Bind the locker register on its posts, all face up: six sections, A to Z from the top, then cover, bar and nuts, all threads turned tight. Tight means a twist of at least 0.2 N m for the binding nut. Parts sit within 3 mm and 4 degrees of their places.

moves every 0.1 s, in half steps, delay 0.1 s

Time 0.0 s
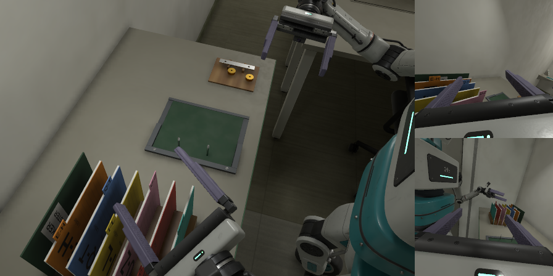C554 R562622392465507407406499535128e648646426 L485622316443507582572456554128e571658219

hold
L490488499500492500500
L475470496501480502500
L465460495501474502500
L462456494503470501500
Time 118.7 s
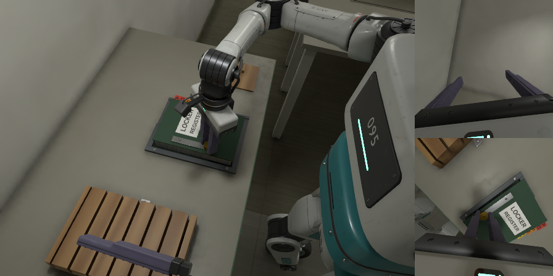C554 R515671366500600500460500592023e553612431 L465609268405504531526456586128e570666228

R500500500500608500500
R500500500500608500500
R502500499500608500500e501506497
R502500499500608500500
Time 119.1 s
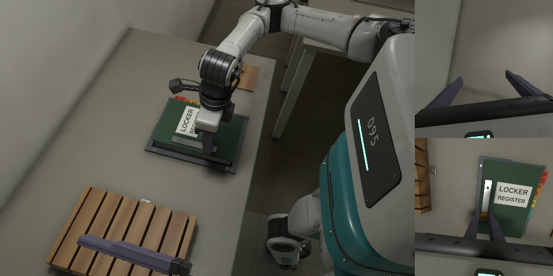C554 R515671366500600500539500592023e553615431 L465609268405504531526456586128e570666228

R500500500500608500500
R500500500499608498500
R500500500499600498500
R500500500500562500500
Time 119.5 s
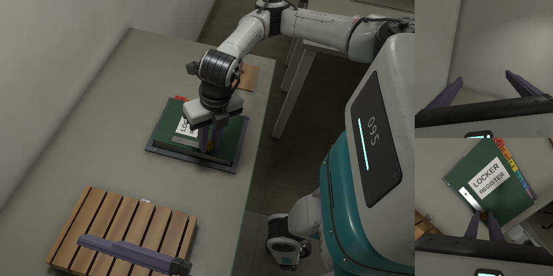C554 R515671366500600500594500534023e553617430 L465609268405504531526456586128e571666228

R500500500500522500500
hold
hold
R500500500500500500515
hold
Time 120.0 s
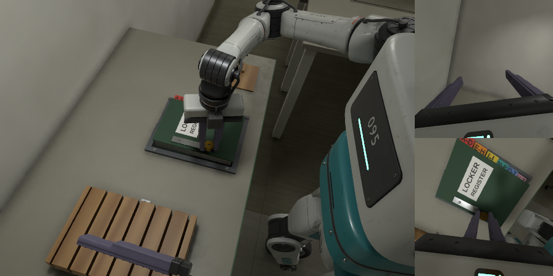C554 R515671366500600500600500507023e553618430 L465609268405504531526456586128e571666228

hold
hold
hold
hold
R500490500
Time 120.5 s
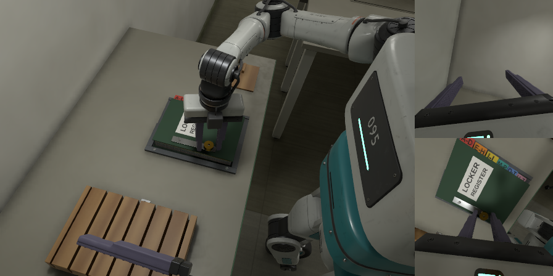C554 R515671366500600500600500507038e553618430 L465609268405504531526456586128e571666228

R500476500
R502470503500490500500
R503476514500470500500e502462515
R506484527500448500500e513456527
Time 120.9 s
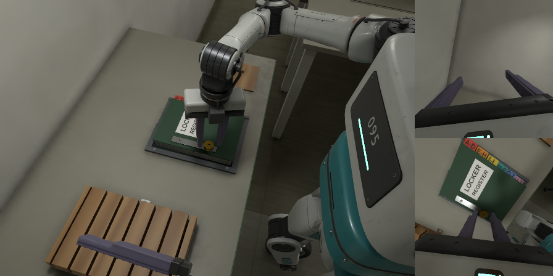C554 R516667367500600500599500513038e553616430 L465609268405504531526456586128e571666228

R508488534500430500500
R511492540500420500500
R512494546500418500500
R512494553500418500500
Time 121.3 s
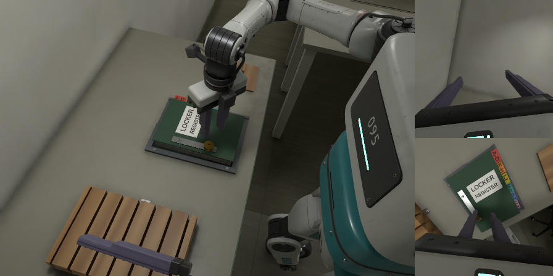C554 R518664375500600500578500563038e558610436 L465609268405504531526456586128e571666228

R512496558500418500500
R514498561500418500500
R517498566502418499500
R518498568502418499500
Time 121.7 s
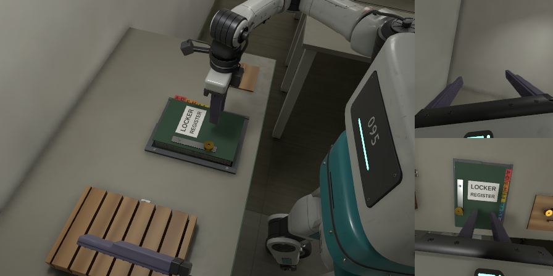C554 R521663388500600500526500597038e568607444 L465609268405504531526456586128e571666228

R517498571500418500500
R517500573500418500500
R517500573500418500500
R518500572500418500500
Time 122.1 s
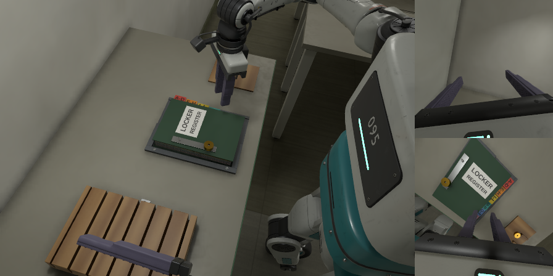C554 R526663404500600500464500593038e582604450 L465609268405504531527456586128e571666228

R518502572500416500500
R517504573502416499500
R516504572502418499500
R516504569500418500500
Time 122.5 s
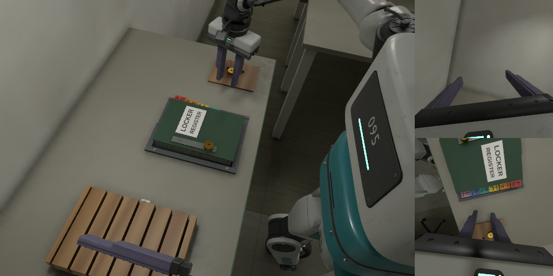C554 R530664420500600500416500554038e596601453 L465609268405504531526456586128e571666228

R517506566500418500500
R515508563501418502500
R514510557501418502500
R511510551500418500500
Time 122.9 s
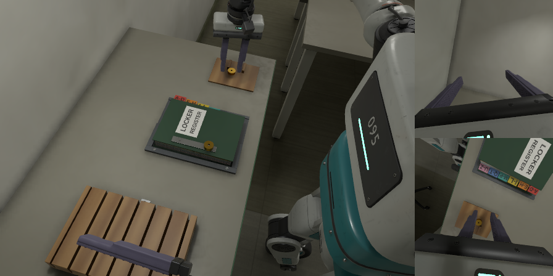C554 R534665435500600500400500494038e606598454 L465609268405504531526456586128e571666228

R511512547502418499500
R510514538502424499500
R507514528502438499500
R505518520500458500500
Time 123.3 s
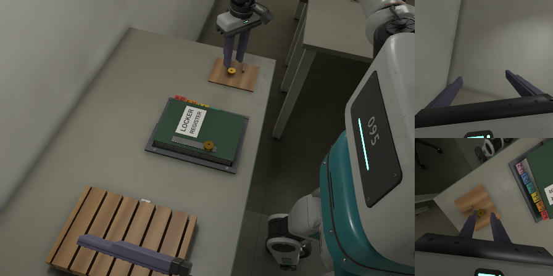C554 R536668444500600500420500440038e610596454 L465609268405504531526456586128e571666228

R503522514
R503518510500496500500
hold
R500502500
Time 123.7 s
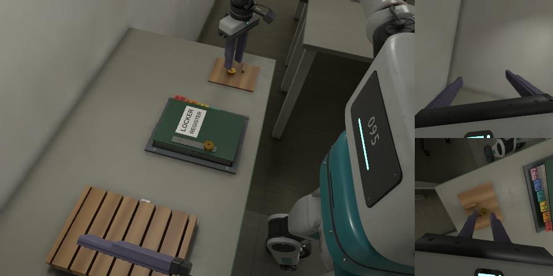C554 R537672447500600499429500429038e611596454 L465609268405504531526456586128e571666228

hold
hold
hold
R500518500
R500534500
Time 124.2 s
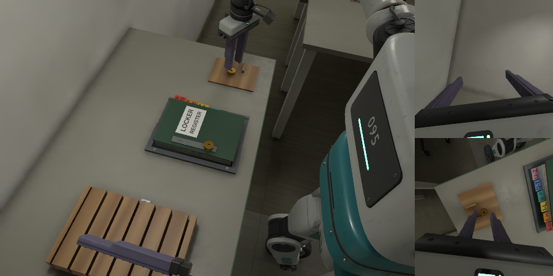C554 R537672447500600500429500429038e611596454 L465609268405504531526456586128e571666228

R498536501
R500528500
R500518500
R500512500
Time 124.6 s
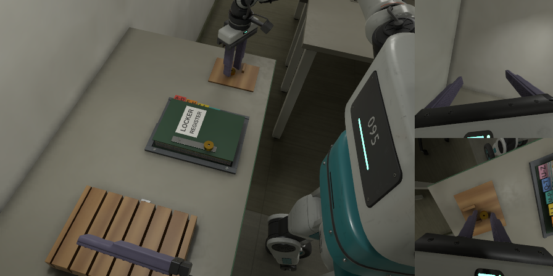C554 R537680447500600499429500429038e610598454 L465609268405504531526456586128e571666228

R500506500
hold
hold
R500500500500500500462
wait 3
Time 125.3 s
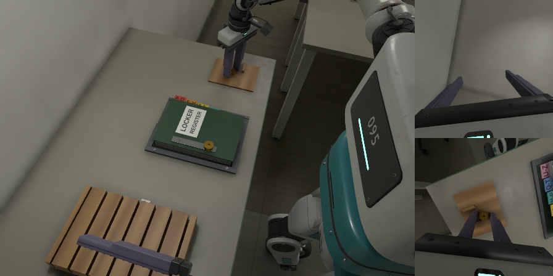C554 R537681447500600500429500429038e610598454 L465609268405504531526456586128e571666228

hold
hold
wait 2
R500490500
R500476500
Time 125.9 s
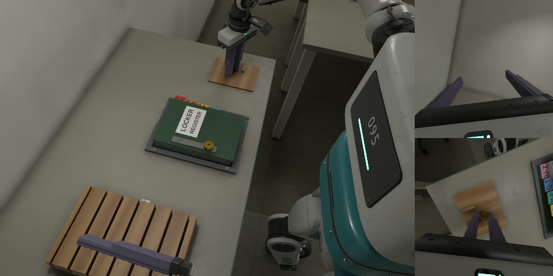C554 R537681447500600500429500429024e610598454 L465609268405504531526456586128e571666228

R496460493500496500500
R490446478500488500500
R477444456500474500500
R465452430500458500500
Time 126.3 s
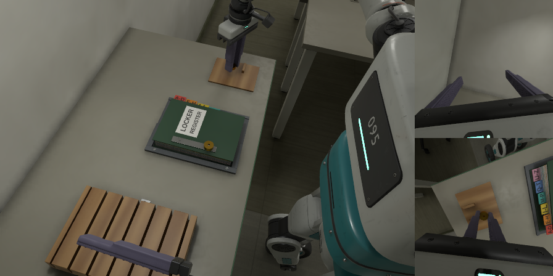C554 R536672445500600500432500427024e610597454 L465609268405504531526456586128e571666228

R455466413500452500500
R451478406500454500500e420516493
R452486403500456500500
R452488403500460500500
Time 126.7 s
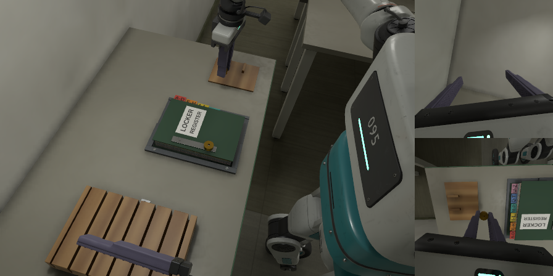C554 R526664427500600500461500408024e596601454 L465609268405504531526456586128e571666228

R452496403500462500500
R449498402498462501500
R449500402498460501500
R450500404498460501500
